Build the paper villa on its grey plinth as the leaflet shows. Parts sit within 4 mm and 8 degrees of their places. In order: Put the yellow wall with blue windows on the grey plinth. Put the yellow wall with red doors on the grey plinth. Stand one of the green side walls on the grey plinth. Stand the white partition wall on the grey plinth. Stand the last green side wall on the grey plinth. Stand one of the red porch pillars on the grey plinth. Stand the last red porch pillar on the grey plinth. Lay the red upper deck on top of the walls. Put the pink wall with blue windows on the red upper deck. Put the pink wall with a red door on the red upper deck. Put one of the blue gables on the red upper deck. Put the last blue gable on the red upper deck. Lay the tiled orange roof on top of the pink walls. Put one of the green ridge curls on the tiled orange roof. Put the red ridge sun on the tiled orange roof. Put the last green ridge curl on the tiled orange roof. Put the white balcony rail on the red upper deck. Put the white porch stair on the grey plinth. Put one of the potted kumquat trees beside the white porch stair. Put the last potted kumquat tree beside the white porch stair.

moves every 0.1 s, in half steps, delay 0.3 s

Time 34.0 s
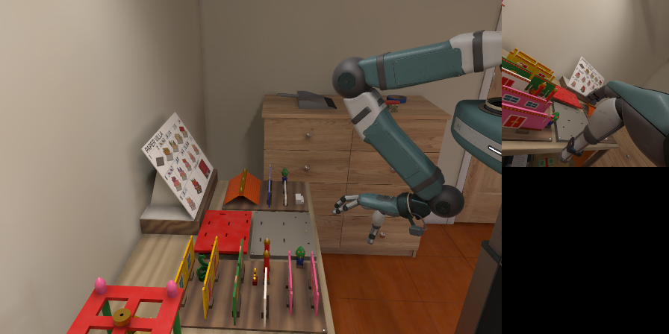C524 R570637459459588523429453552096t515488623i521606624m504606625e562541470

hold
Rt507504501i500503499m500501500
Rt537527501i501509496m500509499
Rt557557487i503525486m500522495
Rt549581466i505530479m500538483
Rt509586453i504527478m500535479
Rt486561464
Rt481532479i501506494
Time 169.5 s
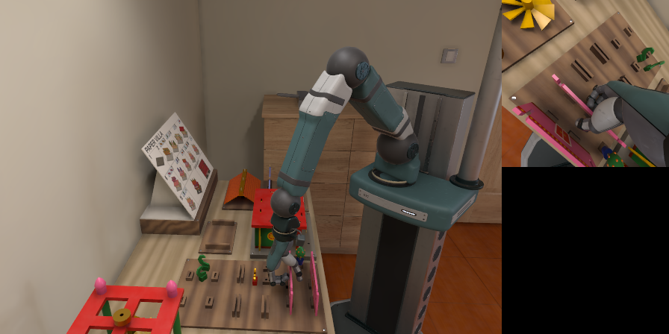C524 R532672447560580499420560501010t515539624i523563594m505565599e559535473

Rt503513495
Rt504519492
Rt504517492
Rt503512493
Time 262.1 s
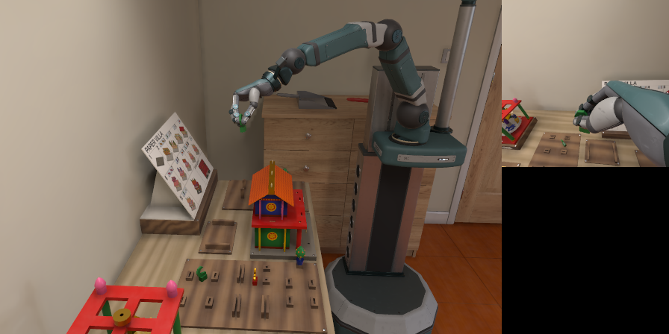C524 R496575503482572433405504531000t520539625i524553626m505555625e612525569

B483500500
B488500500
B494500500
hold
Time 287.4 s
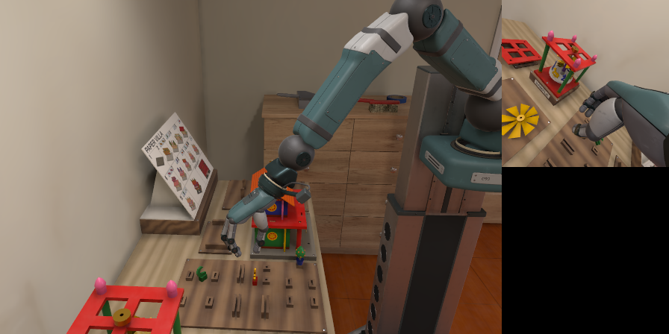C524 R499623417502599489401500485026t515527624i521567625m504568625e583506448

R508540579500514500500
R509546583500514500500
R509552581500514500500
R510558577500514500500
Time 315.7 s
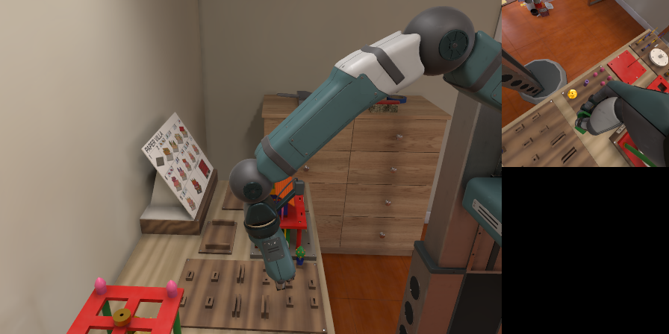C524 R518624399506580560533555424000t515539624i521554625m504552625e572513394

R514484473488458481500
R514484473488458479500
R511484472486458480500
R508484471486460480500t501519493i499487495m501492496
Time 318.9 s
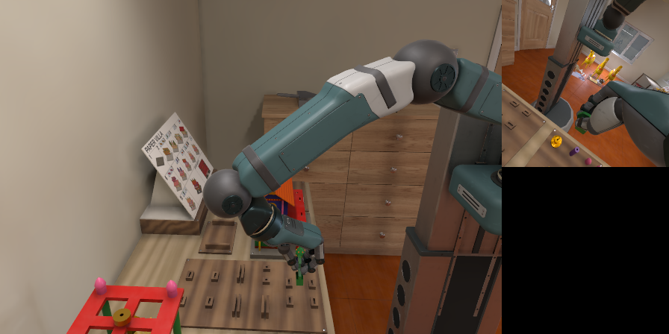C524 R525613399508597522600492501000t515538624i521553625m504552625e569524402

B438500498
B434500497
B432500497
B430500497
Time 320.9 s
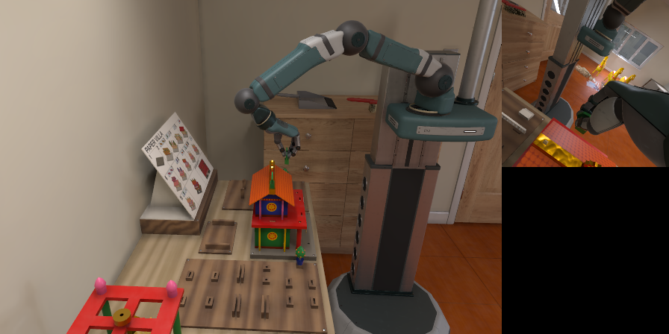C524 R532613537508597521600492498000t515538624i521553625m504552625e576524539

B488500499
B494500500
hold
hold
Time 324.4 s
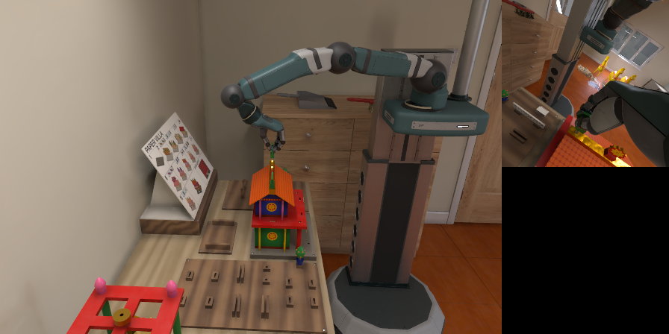C524 R520613543508598520600493498000t515538624i522553625m504552625e571540548

R500516500498498501500
R500518500
R500512500
R500508500
hold
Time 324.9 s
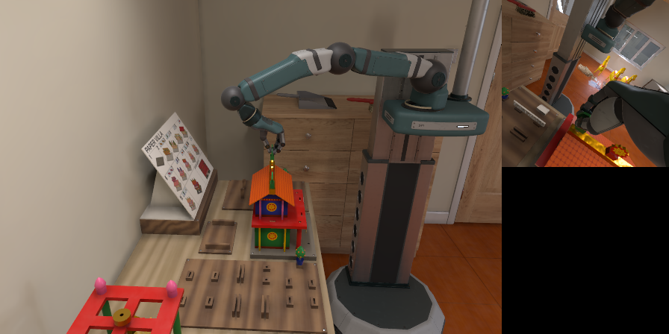C524 R520615543507598519600493499000t515538624i522553625m504552625e571541548

Rt503520491
hold
hold
hold
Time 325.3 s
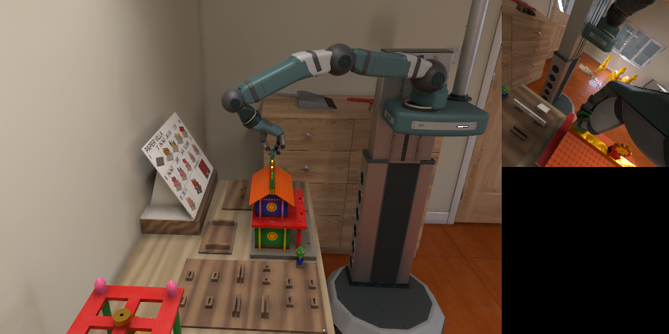C524 R520617543507598519600493499000t515538624i522553625m504552625e571541548

hold
R500498498
hold
hold
hold
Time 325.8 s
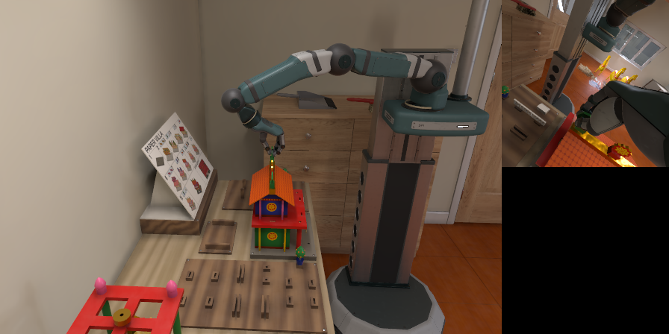C524 R520616543507598519600493499000t516538624i522553625m504552625e571541548

R500506500
R500512500
R500510500
hold
hold
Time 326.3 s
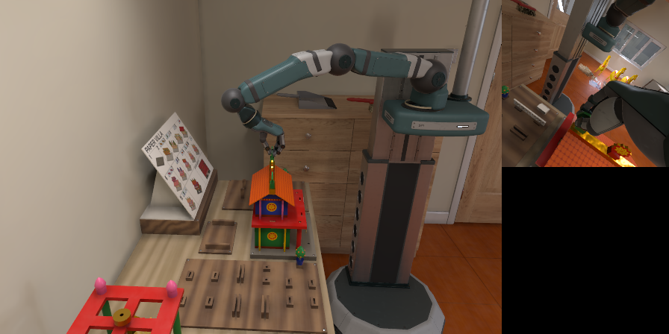C524 R520617543507598519600493499000t516538624i522553625m504552625e571542548

hold
Rt501510496i499493497m501496498
Rt500501500i500499500m500499500
Rt500498500i500502500m500502500
Rt500497500i500504500m499504500
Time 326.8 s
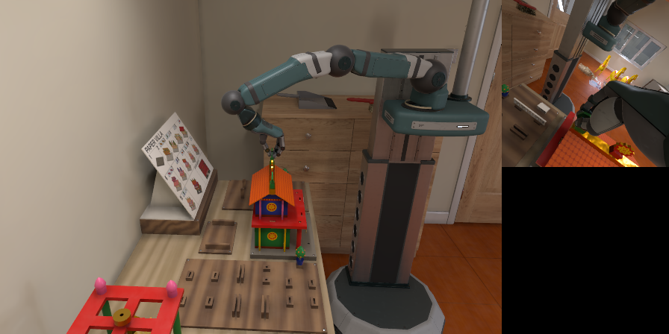C524 R520618543507598519600493499000t516538624i522553625m504552625e571542548

Rt500492500i500511500m500509499
Rt500491500m500511500
Rt500496500m500508500
Ri499502500
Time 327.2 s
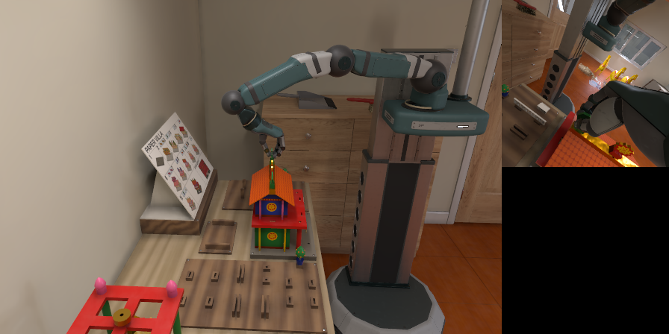C524 R520618543507598519600493499006t515535624i522556625m504555625e571542548

hold
hold
R500486500t500499500i500501500m500501500
R500472500
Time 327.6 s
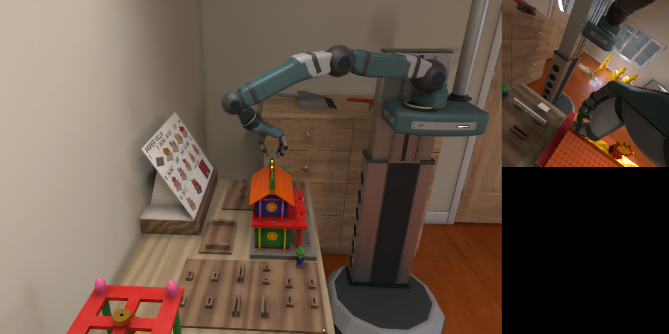C524 R520618543507598519600493499021t515529624i521565625m504565625e571542548

R498462500
R498456501
R505464505
R512478511500502502500
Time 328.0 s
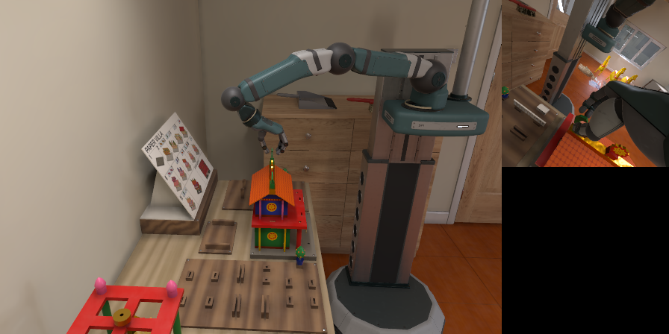C524 R520612543507598519600493499022t515528624i521566625m504566625e571540548

R524492520499504504500
R534502527500506506500
R542516531500508508500t500499500
R542528531500508508500
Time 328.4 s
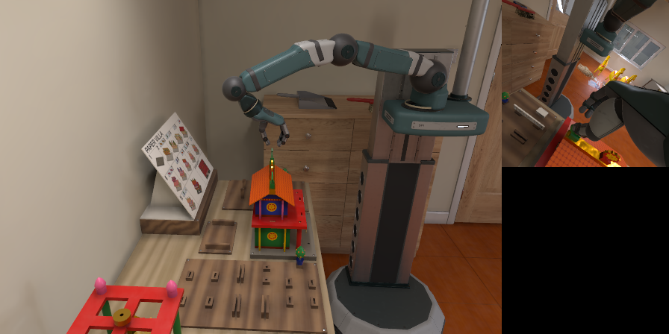C524 R522608545506598519600495497022t515528624i521566625m504566625e574531550

R531540524500506506500
R517548515501504502500
R507556506
R502558500500500500500
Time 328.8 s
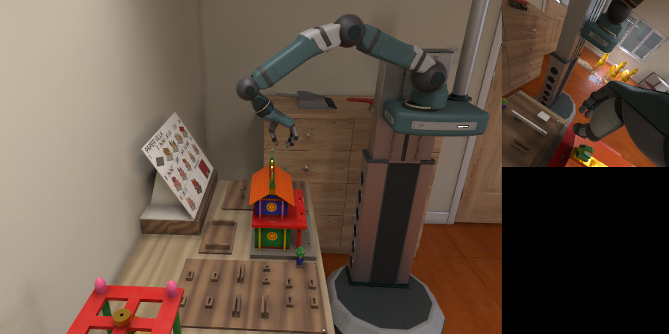C524 R530614551501598519600501492023t515528624i521566625m504566625e578520553

R500544500
R500528500
R500514500
hold
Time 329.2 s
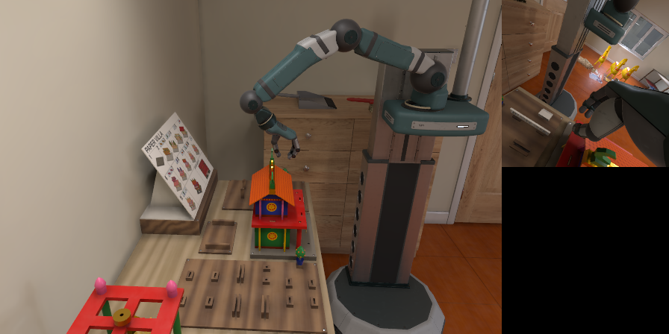C524 R531625552501598519600501491023t515528624i521566625m504566625e575525553

hold
hold
B496500500
B484500500
B468500500
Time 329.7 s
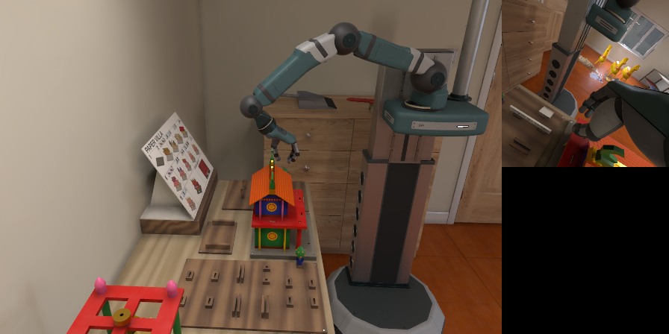C524 R531627552501598519600501491023t515528624i521566625m504566625e575526553

B456500499
B452500499
B456500500
B468500500
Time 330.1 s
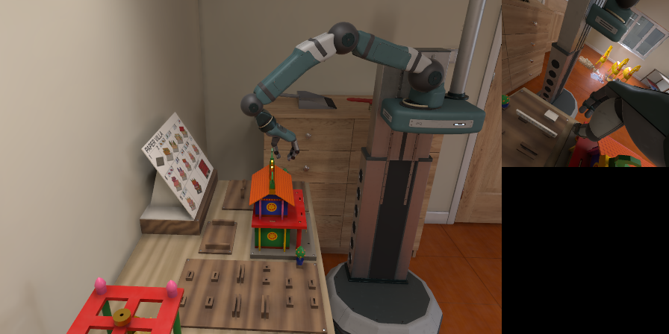C524 R532627564501598519600501491023t515528624i521566625m504566625e575526565

B485500500
hold
hold
R502510499 B499500500
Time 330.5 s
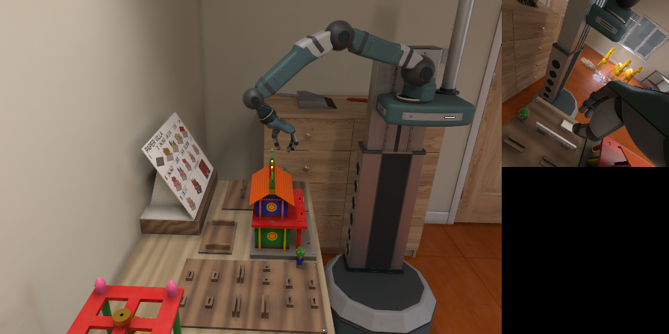C524 R533627579501598519600501491023t515528624i521566625m504566625e576526580

R504522507
R506542508
R507558504500502500500
R507574504
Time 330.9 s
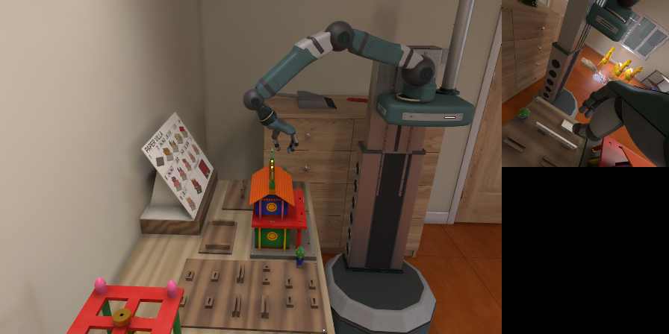C524 R533630580501598519600501491023t515528624i521566625m504566625e576527580

R508584508
R506588508
R505586503500502500500
R505576503
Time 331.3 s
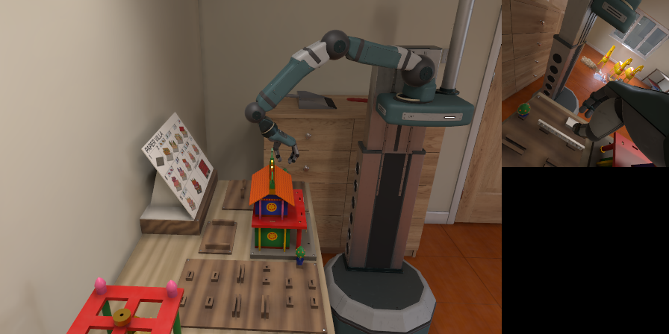C524 R535645580501598519600500490023t515528624i521566625m504566625e573537580

R503560503
R502540500500500502500
R502526500
R500512500
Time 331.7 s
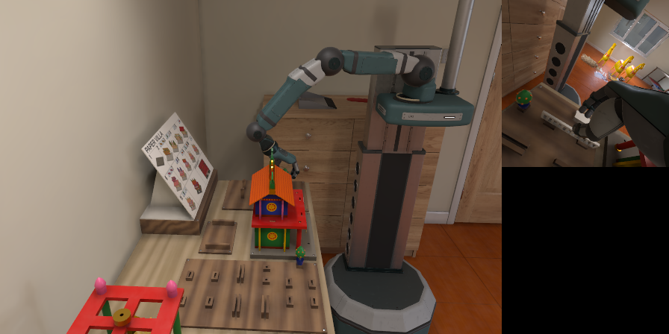C524 R536661581502598519599500489023t515528624i521566625m504566625e570550580

hold
hold
hold
R500510500
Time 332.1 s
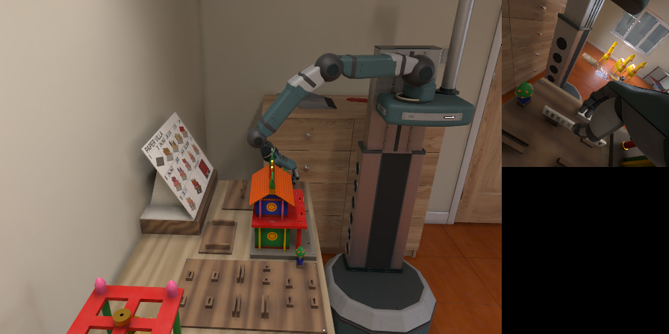C524 R536665581501598519599501489023t515528624i521566625m504566625e570553580

R500520500
R502530500
R500532500
R500528500
R500520500
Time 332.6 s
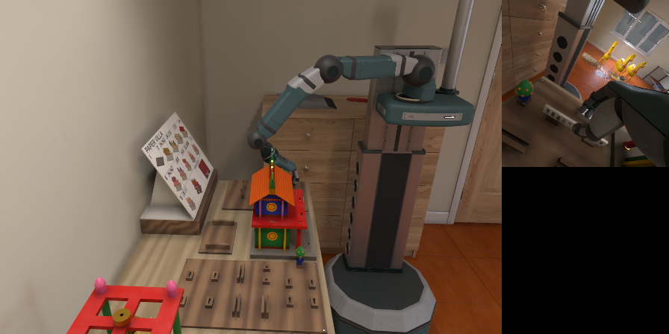C524 R536668581501598519599501489023t515528624i521566625m504566625e570556580

R502512500
hold
hold
hold
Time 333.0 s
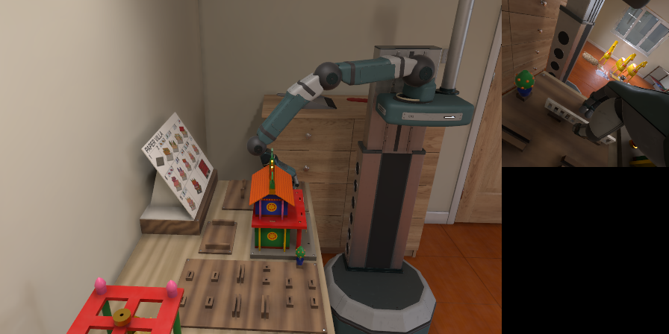C524 R536673581501598519599501489023t515528624i521566625m504566625e570561580

Rt500504500i500495500m500495500
hold
Rt500504500i500495500m500495500
Rt500503500i500495500m500495500
Rt500503500i500495500m500495500
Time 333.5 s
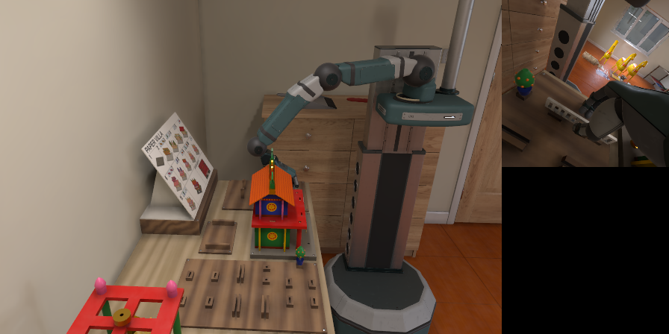C524 R536673581501598519599501489017t515530624i521562625m504562625e570561580

Rt500503500i500495500m500495500
Rt499503500i500495500m500495500
Rt499503500i500494500m500495500
Rt500504500m500495500
